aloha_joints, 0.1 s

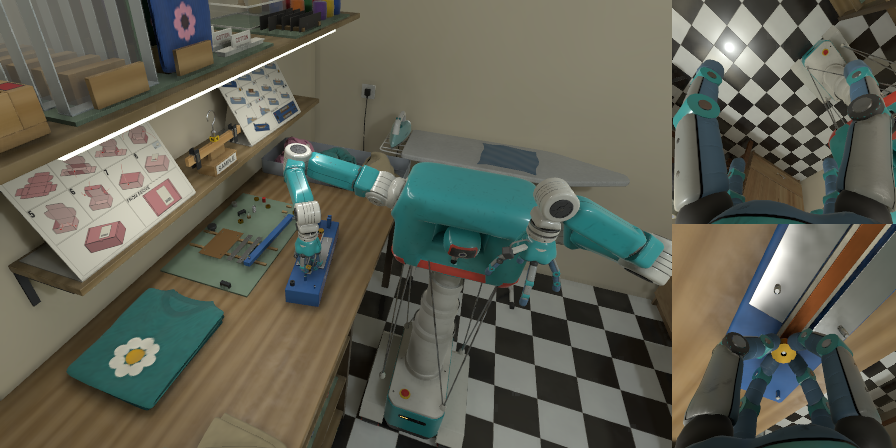R joints -33 97 33 131 -84 83 128, 270 -449 905, -1 1 -100, 6 100 1, 15, tips 0 -14 122, 14 0 122, 0 15 122, -15 0 123. L joints 106 47 -52 94 -66 115 -11, 399 132 1164, 1 0 -100, 0 -100 0, 126, tips 0 73 123, 73 0 123, 0 -73 123, -73 0 123. Torso joints 383. Base. Camera 1165 -82 1773, -78 -24 -58, -32 95 4
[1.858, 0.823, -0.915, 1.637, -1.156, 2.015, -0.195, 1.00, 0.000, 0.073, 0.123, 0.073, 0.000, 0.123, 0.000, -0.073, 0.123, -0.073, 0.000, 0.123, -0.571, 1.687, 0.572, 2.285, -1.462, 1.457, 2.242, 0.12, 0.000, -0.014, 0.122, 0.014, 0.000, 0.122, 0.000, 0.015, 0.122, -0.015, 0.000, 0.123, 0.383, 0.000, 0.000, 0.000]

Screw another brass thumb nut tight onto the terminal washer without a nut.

[1.859, 0.823, -0.915, 1.638, -1.156, 2.015, -0.194, 1.00, 0.000, 0.073, 0.123, 0.073, 0.000, 0.123, 0.000, -0.073, 0.123, -0.073, 0.000, 0.123, -0.572, 1.683, 0.575, 2.287, -1.464, 1.460, 2.277, 0.01, 0.000, 0.000, 0.114, -0.007, 0.000, 0.109, 0.000, -0.007, 0.109, 0.009, 0.000, 0.109, 0.383, 0.000, 0.000, 0.000]
